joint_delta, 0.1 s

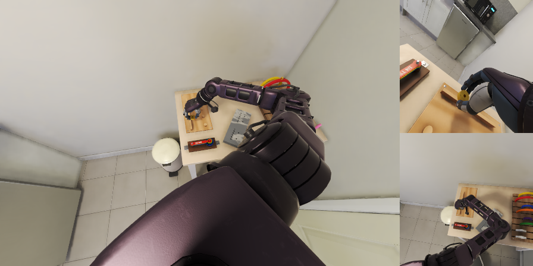R joints 15 65 -31 103 86 -51 -41, 420 -268 76, 1 0 -100, 57 82 0, 20, tips 13 22 104, 19 55 105, 5 55 105, -9 34 50, -17 31 48. Torso joints 784. Base. Head -40 62. Camera 100 -45 629, 36 -30 -88, -65 -76 0

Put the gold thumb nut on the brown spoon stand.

R498501491525536467420485t500508498i500498499m500495498r500500500l501501500 B500500500
